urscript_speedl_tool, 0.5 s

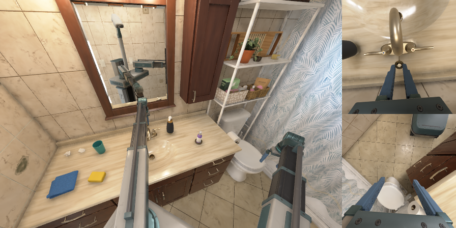R 649 714 400, 0 100 0, -90 0 43, 80. L -227 714 785, 0 100 0, -95 0 -33, 19. Camera 1716, 0 61 79, 100 0 0

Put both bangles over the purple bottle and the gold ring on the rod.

speedl(in_tool([0.000, -0.001, 0.003, 0.00, 0.00, 0.00]), a=5) # right
rq_move(0) # right
speedl(in_tool([0.000, 0.002, 0.004, 0.00, 0.00, 0.00]), a=5) # left
rq_move(194) # left
